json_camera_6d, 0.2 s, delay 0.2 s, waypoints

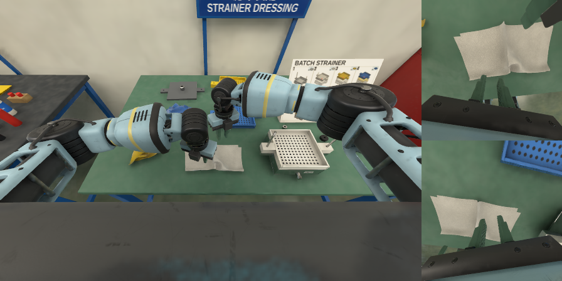R 51 -20 610, 3 65 76, 91 -32 25, 25. L -37 69 544, 3 51 86, 94 28 -20, 25. Base. Head 0 54. Camera 572, 0 -58 -81
{"right": {"position": [0.051, -0.020, 0.610], "rotation": [-0.406, -0.689, 0.601, 0.914, -0.324, 0.246], "gripper": 0.025}, "left": {"position": [-0.037, 0.069, 0.544], "rotation": [0.342, -0.812, 0.473, 0.939, 0.281, -0.196], "gripper": 0.025}, "base": [0.000, 0.000, 0.000], "head": [-0.002, 0.950]}

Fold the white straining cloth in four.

{"right": {"position": [0.067, -0.022, 0.607], "rotation": [-0.530, -0.654, 0.540, 0.848, -0.425, 0.318], "gripper": 0.025}, "left": {"position": [-0.055, 0.067, 0.543], "rotation": [0.473, -0.748, 0.466, 0.881, 0.391, -0.267], "gripper": 0.025}, "base": [0.000, 0.000, 0.000], "head": [-0.003, 0.950]}
